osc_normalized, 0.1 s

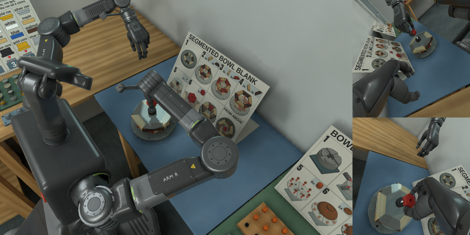R 384 79 150, 0 0 -100, 53 85 0, 23, tips 16 21 124, 15 73 125, 7 45 63, -10 43 56, -22 42 51. L 487 344 164, 0 1 -100, 1 100 1, 48, tips 15 -15 125, 23 -78 126, 6 -79 126, -10 -40 66, -21 -39 60. Base. Camera 59 -530 931, 36 50 -79, 80 -59 -1

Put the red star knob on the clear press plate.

[-0.001, 0.007, -0.020, 0.000, 0.000, 0.000, 0.85, 0.000, 0.000, 0.000, 0.000, 0.000, 0.000, 0.000, 0.000, 0.000, 0.000, 0.000, 0.000, 0.000, 0.000, 0.000, 0.000, 0.000, 0.000, 0.000, 0.000, 0.000, 0.01, 0.000, 0.000, 0.000, 0.000, 0.000, 0.000, 0.000, 0.000, 0.000, 0.000, 0.000, 0.000, 0.000, 0.000, 0.000, 0.000, 0.000, 0.000]
